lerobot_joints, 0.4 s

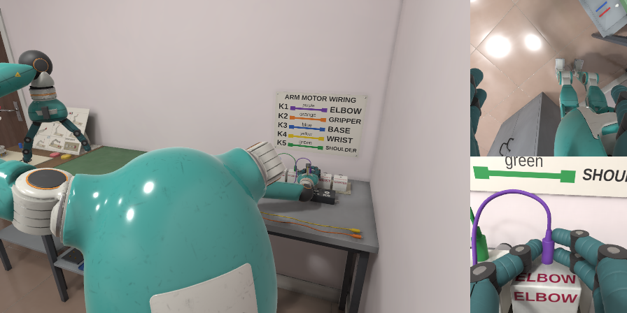R joints 70 15 124 91 43 -60 -20, 429 -736 899, 71 -70 1, -70 -71 9, 8, tips 0 -14 145, 12 11 146, -12 11 146. L joints 115 82 -61 112 -58 109 -27, 366 244 1179, 0 0 -100, 0 -100 0, 126, tips 0 75 145, 12 -74 147, -12 -74 147. Torso joints 460. Base. Camera -541 104 1453, 85 -39 -36, -42 -91 -1
{"right_j1.pos": 69.9, "right_j2.pos": 14.9, "right_j3.pos": 124.1, "right_j4.pos": 90.7, "right_j5.pos": 42.6, "right_j6.pos": -60.1, "right_j7.pos": -20.0, "right_grip.pos": 6, "right_thumb_x.pos": 0.0, "right_thumb_y.pos": -13.9, "right_thumb_z.pos": 144.8, "right_index_x.pos": 11.5, "right_index_y.pos": 10.8, "right_index_z.pos": 146.2, "right_middle_x.pos": -11.5, "right_middle_y.pos": 10.9, "right_middle_z.pos": 146.4, "left_j1.pos": 115.0, "left_j2.pos": 82.5, "left_j3.pos": -60.7, "left_j4.pos": 112.4, "left_j5.pos": -58.3, "left_j6.pos": 109.0, "left_j7.pos": -26.5, "left_grip.pos": 100, "left_thumb_x.pos": 0.0, "left_thumb_y.pos": 75.1, "left_thumb_z.pos": 145.4, "left_index_x.pos": 11.5, "left_index_y.pos": -74.0, "left_index_z.pos": 146.5, "left_middle_x.pos": -11.5, "left_middle_y.pos": -74.0, "left_middle_z.pos": 146.5, "t1.pos": 460.4, "forward.pos": 0.0, "left.pos": 0.0, "turn_left.pos": 0.0}

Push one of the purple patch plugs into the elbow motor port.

{"right_j1.pos": 71.7, "right_j2.pos": 10.1, "right_j3.pos": 124.2, "right_j4.pos": 101.1, "right_j5.pos": 38.3, "right_j6.pos": -61.8, "right_j7.pos": -16.4, "right_grip.pos": 15, "right_thumb_x.pos": 0.0, "right_thumb_y.pos": -19.1, "right_thumb_z.pos": 144.9, "right_index_x.pos": 11.5, "right_index_y.pos": 18.6, "right_index_z.pos": 146.3, "right_middle_x.pos": -11.5, "right_middle_y.pos": 19.8, "right_middle_z.pos": 146.5, "left_j1.pos": 114.9, "left_j2.pos": 82.5, "left_j3.pos": -60.8, "left_j4.pos": 112.3, "left_j5.pos": -58.3, "left_j6.pos": 109.0, "left_j7.pos": -26.5, "left_grip.pos": 100, "left_thumb_x.pos": 0.0, "left_thumb_y.pos": 75.1, "left_thumb_z.pos": 145.4, "left_index_x.pos": 11.5, "left_index_y.pos": -74.0, "left_index_z.pos": 146.5, "left_middle_x.pos": -11.5, "left_middle_y.pos": -74.1, "left_middle_z.pos": 146.5, "t1.pos": 460.7, "forward.pos": -0.1, "left.pos": -0.2, "turn_left.pos": 0.0}
